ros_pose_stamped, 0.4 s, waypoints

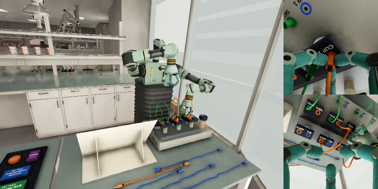R 447 -86 401, 1 9 -100, 3 100 9, 31, tips 0 -23 133, 20 12 133, -20 12 133. L 438 88 127, 2 -12 -99, 9 99 -11, 11, tips 0 15 132, 13 -6 132, -10 -6 132. Base. Camera 1248 -634 658, -87 36 -33, 37 93 4
right_pose: {position: {x: 0.4466, y: -0.0861, z: 0.4013}, orientation: {x: 0.015, y: 0.999, z: 0.043, w: 0.003}}
right_gripper: {position: 0.0306}
right_thumb: {thumb_x: 0.0000, thumb_y: -0.0229, thumb_z: 0.1325}
right_index: {index_x: 0.0204, index_y: 0.0120, index_z: 0.1328}
right_middle: {middle_x: -0.0201, middle_y: 0.0118, middle_z: 0.1330}
left_pose: {position: {x: 0.4383, y: 0.0880, z: 0.1270}, orientation: {x: 0.044, y: 0.997, z: -0.057, w: 0.013}}
left_gripper: {position: 0.0110}
left_thumb: {thumb_x: 0.0000, thumb_y: 0.0146, thumb_z: 0.1317}
left_index: {index_x: 0.0130, index_y: -0.0062, index_z: 0.1322}
left_middle: {middle_x: -0.0098, middle_y: -0.0058, middle_z: 0.1319}
base: {forward: 0.0000, left: 0.0000, turn_left: 0.000}

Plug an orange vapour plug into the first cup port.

right_pose: {position: {x: 0.4464, y: -0.0858, z: 0.4013}, orientation: {x: 0.016, y: 0.999, z: 0.043, w: 0.003}}
right_gripper: {position: 0.0305}
right_thumb: {thumb_x: 0.0000, thumb_y: -0.0233, thumb_z: 0.1326}
right_index: {index_x: 0.0203, index_y: 0.0120, index_z: 0.1329}
right_middle: {middle_x: -0.0200, middle_y: 0.0118, middle_z: 0.1330}
left_pose: {position: {x: 0.4390, y: 0.0918, z: 0.1437}, orientation: {x: 0.032, y: 0.998, z: -0.057, w: 0.013}}
left_gripper: {position: 0.0230}
left_thumb: {thumb_x: 0.0000, thumb_y: 0.0191, thumb_z: 0.1317}
left_index: {index_x: 0.0165, index_y: -0.0088, index_z: 0.1322}
left_middle: {middle_x: -0.0171, middle_y: -0.0100, middle_z: 0.1319}
base: {forward: 0.0000, left: 0.0001, turn_left: 0.000}
